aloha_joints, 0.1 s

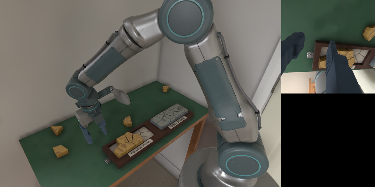R joints -15 26 109 -14 53 -135, 498 80 84, -9 -22 -97, -34 -91 24, 50. Torso joints 74. Base. Camera 98 477 643, 42 -72 -55, -84 -53 5
[-0.269, 0.457, 1.910, -0.240, 0.932, -2.354, 0.55, 0.074, 0.000, 0.000, 0.000]

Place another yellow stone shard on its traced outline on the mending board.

[-0.339, 0.565, 1.736, -0.243, 0.976, -2.440, 0.55, 0.074, 0.000, 0.000, 0.000]
